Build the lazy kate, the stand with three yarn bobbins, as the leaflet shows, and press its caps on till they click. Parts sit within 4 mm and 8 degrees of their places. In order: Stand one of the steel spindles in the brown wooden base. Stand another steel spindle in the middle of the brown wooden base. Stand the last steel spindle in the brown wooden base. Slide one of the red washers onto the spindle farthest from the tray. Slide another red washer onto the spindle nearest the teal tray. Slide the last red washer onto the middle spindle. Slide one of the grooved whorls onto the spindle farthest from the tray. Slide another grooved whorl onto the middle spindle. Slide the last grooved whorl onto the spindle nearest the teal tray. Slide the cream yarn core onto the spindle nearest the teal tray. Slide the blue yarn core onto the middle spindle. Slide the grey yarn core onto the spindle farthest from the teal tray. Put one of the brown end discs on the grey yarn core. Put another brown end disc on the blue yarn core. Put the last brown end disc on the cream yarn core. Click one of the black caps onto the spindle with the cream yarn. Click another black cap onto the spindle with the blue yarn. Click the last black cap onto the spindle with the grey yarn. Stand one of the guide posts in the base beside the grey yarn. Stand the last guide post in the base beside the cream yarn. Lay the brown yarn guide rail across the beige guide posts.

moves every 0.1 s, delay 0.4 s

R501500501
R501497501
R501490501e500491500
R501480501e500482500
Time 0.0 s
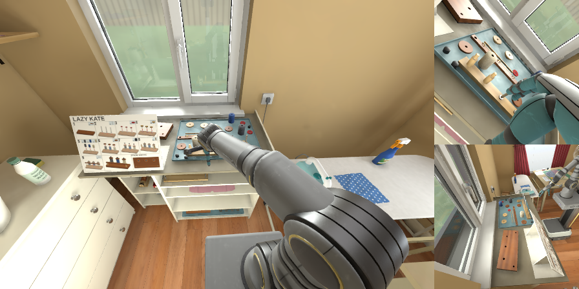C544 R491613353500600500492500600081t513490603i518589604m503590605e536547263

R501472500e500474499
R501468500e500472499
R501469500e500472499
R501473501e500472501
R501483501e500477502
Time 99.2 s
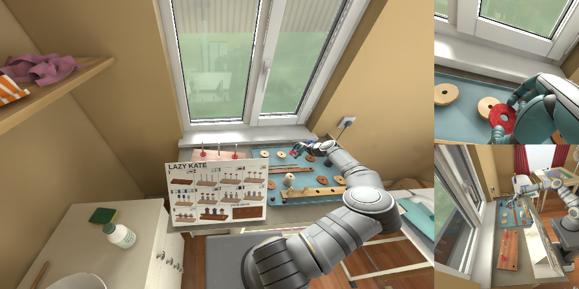C544 R605651388458590512528500596022t513515591i514562592m505537557e594590285

R434486510500491500500
R434486510500492500500
R434486510500492501500
R433486509500491501500e482490514
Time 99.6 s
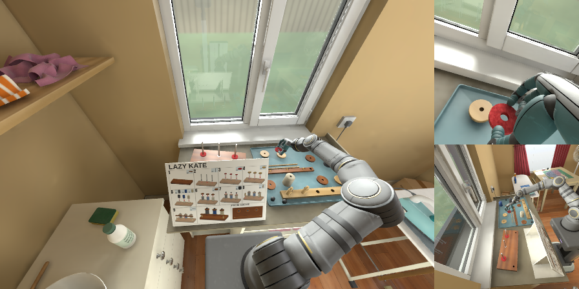C544 R583647390457590508519500598022t513515591i514562592m505537557e590583286

R434486510500491501500e481492516
R434486510500491500500e478492517
R434486510500492500500e476492518
R434486509500492500500
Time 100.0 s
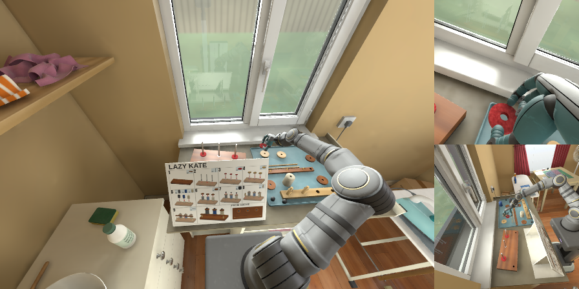C544 R561642393457590504509500600021t514515591i514562592m505537557e583577290

R434485509500492500500
R435486509500491500500
R435486509500491500500
R439488509500492500500
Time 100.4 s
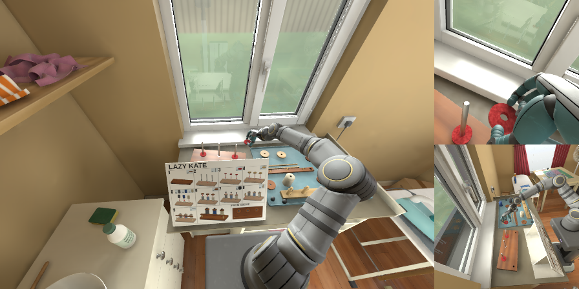C544 R539638396456590500499500600021t514515591i514562592m505537557e576574296

R450495507500494501500
R464503505501496501500
R481506503
hold
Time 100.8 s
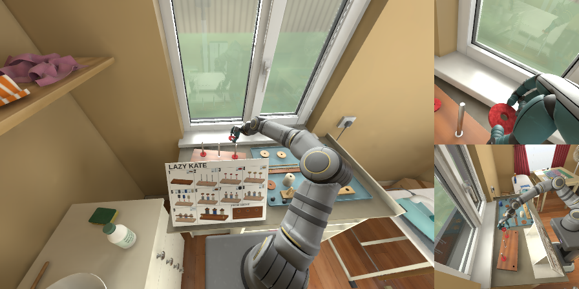C544 R517633399457590495489500599021t514515591i514562592m505537557e567573302

R498501501500500500500
hold
hold
Rt499502499
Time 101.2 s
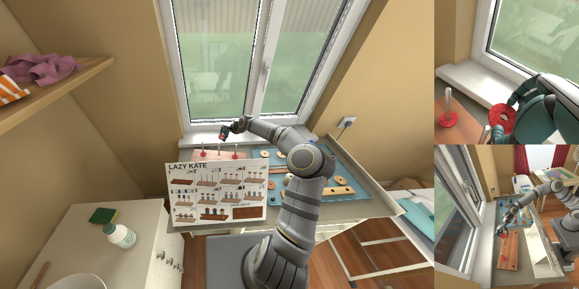C544 R506634400457590493485500599021t514515591i514562592m505537557e561574307

hold
Re490493498
Re483489497
Re477486496
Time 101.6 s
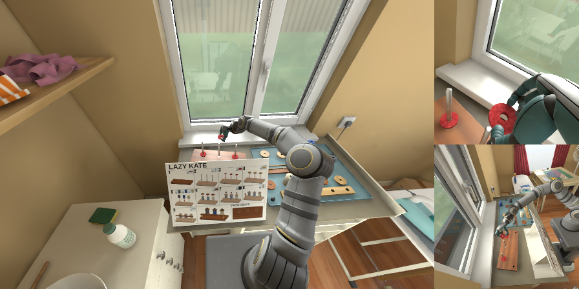C544 R505634401457590493485500599021t514515591i514562592m505537557e560574307

Re476487497
Re476489497
Re475490497
Re475492497
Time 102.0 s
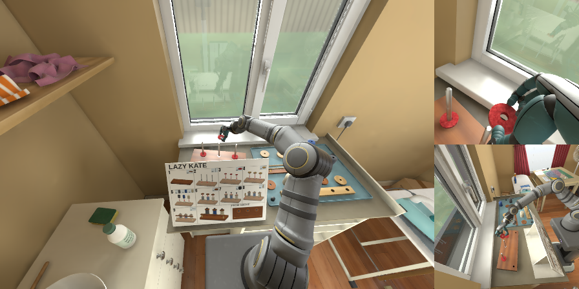C544 R505634401457590493485500599021t513516591i514562592m505537557e558573307

Re474493497
Re477495498
hold
hold
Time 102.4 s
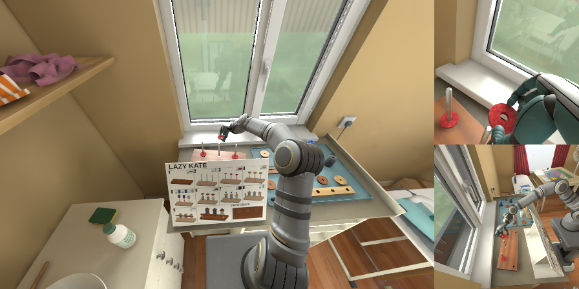C544 R504632406457590493484500599021t513516591i514562592m505537557e549567311

hold
hold
R496509499
R493519498
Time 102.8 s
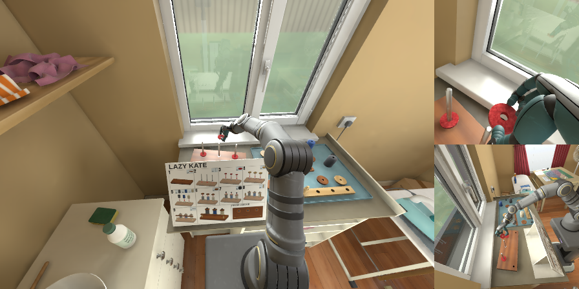C544 R504632406457590493484500599021t513516591i514562592m505537557e542565311

R491524498
R493524498
R496519499
R498516499
R500511500
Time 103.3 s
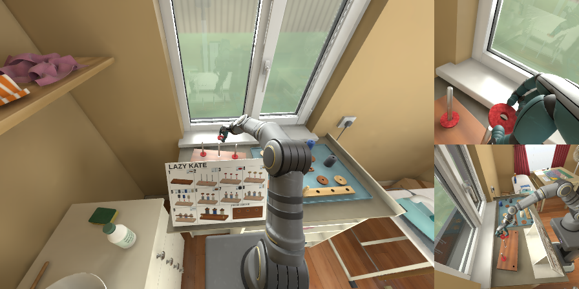C544 R503634406457590493484500599021t513516591i514562592m505537557e542565311

hold
hold
hold
hold
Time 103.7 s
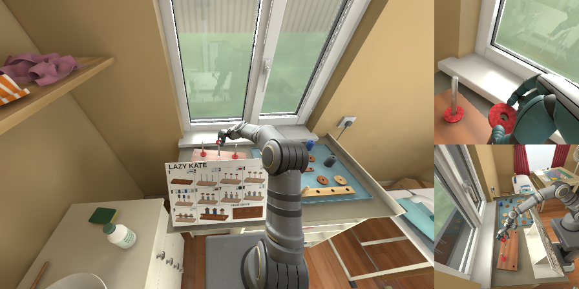C544 R501642405457590493484500599021t513516591i514562592m505537557e542568313

R500513500
R500527500
R501542500
R501548500
R501549500
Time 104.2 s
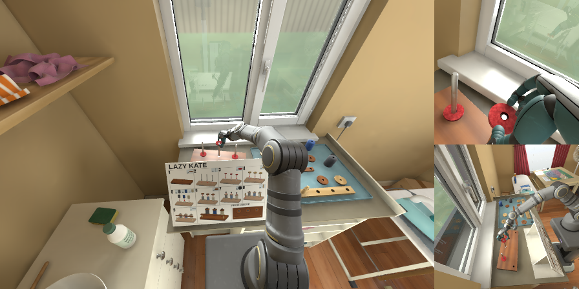C544 R501643405457590493484500599021t513516591i514562592m505537557e542568314

R501545500
R501536500
R500526500
R500514500
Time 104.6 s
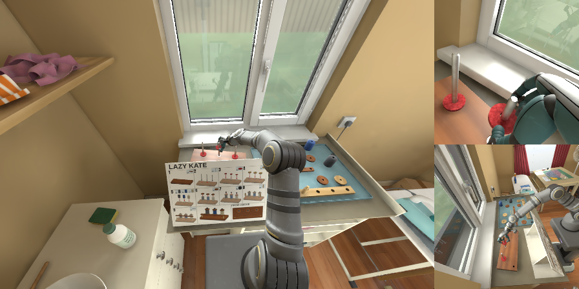C544 R501654405457590493484500599021t513516591i514562592m505537557e545573318

hold
R501501500
hold
hold
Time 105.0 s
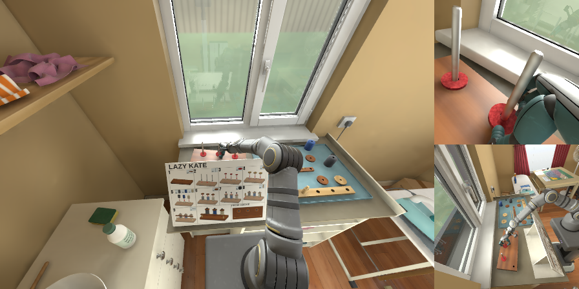C544 R501668405457590493484500599021t513516591i514562592m505537557e548581322

Rt500501500i500498500
Rt499500500i500499500
Rt500499500i500501500
Rt500498500i500502500
Rt500497500i500503500
Rt499496500i499505500m500500502
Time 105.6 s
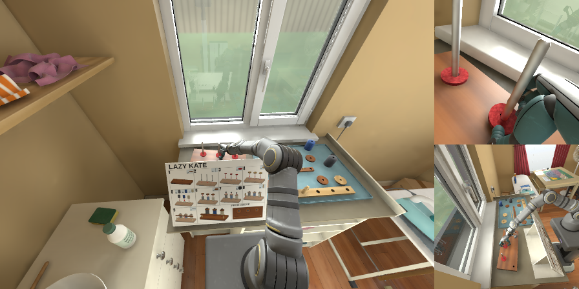C544 R501669405457590493484500599021t513516591i514562592m505537557e548582323

Rm500500504
Rt500499499i500503499m500500504
Ri500501499m500500504
Rt501500500
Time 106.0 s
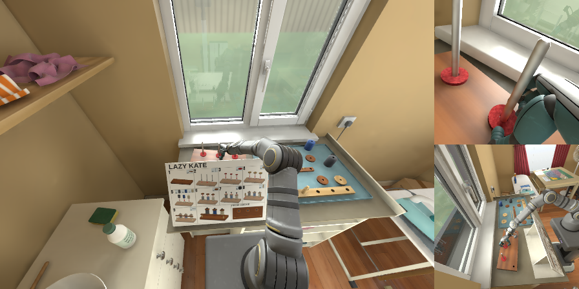C544 R501669405457590493484500599024t513514591i514563592m505537557e548582323

hold
hold
R500491500
R500480500
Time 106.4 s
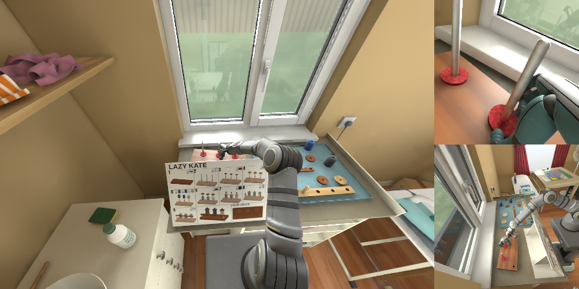C544 R501669405457590493484500599028t513512590i513567591m505537562e548582323

R500467500
R501459499
R500454499
R500451500
R500450500
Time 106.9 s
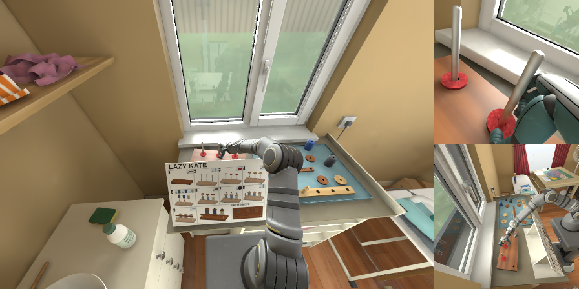C544 R501666405457590493484500599028t513511591i513567591m505537562e548581322

R500452500
R501458500
R501466500
R501478500
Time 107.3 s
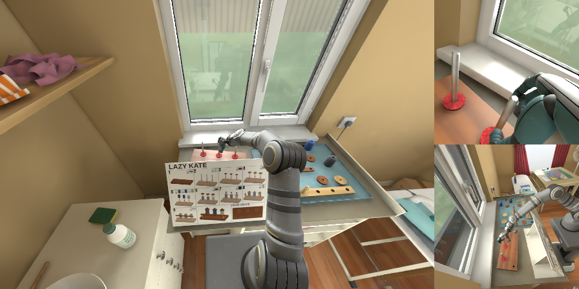C544 R501651405457590493484500599028t513511591i513567591m505537562e544572317

hold
hold
hold
hold
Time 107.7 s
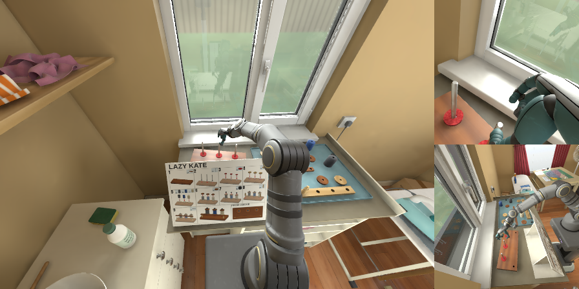C544 R501637405457590493484500599028t513511591i513567591m505537562e542566312

Rt500500501i500501502
Rt501497506i499505508
Rt502489512i499513513
Rt499482512i500517511
Rt499482507
Rt499488501i501507500
Rt500494499i501503499
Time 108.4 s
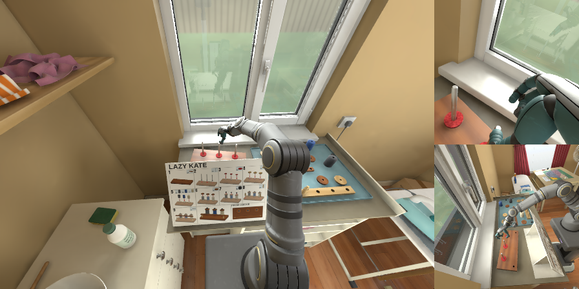C544 R501635405457590493484500599030t513511592i513569594m505537562e541566311

Rt499498499
Rt499499500
hold
hold
